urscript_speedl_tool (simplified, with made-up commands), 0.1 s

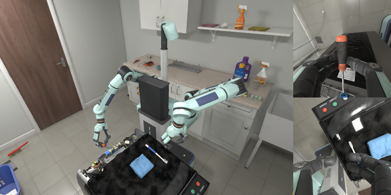R 114 778 681, -11 99 11, -95 -8 -29, 31, tips 0 -28 159, 15 26 160, -15 25 160. L -414 1003 907, 0 88 -48, 72 33 61, 20, tips 0 22 176, 15 -21 178, -15 -20 178. Camera 1869, -3 54 84, 100 6 0

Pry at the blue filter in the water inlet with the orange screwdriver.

right: speedl(in_tool([0.000, 0.000, 0.000, 0.00, 0.00, 0.00]), a=5)
right: rq_move(205)
right: set_thumb([0.000, 0.000, 0.000])
right: set_index([0.000, 0.000, 0.000])
right: set_middle([0.000, 0.000, 0.000])
left: speedl(in_tool([-0.007, 0.000, 0.001, 0.00, 0.00, 0.00]), a=5)
left: rq_move(247)
left: set_thumb([0.000, 0.000, 0.000])
left: set_index([0.000, 0.000, 0.000])
left: set_middle([0.000, 0.000, 0.000])
